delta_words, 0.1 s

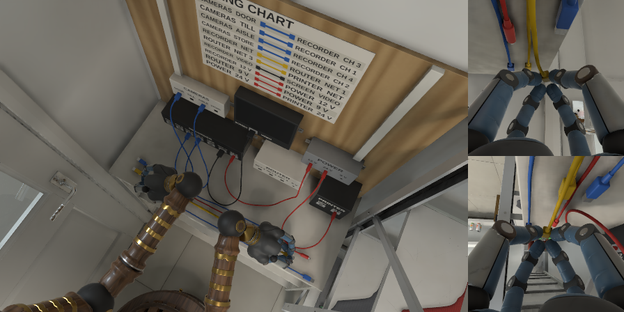R 183 1200 124, 66 72 -22, 71 -49 50, 11, tips 0 -20 178, 19 4 178, 0 11 176, -14 -1 176. L -314 1200 373, -65 72 25, 23 49 -84, 12, tips 0 19 179, 17 -5 179, 0 -12 176, -13 0 176. Base. Camera 1264, 0 93 37, 100 0 0

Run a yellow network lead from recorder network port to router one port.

R left 10 up 33 near 6 ccw 2 close 4t500503498i495497498m500500500r501500500 L left 1 up 33 near 9 cw 4 close 12t500496498i493505496m500500500r500499500 B500500500
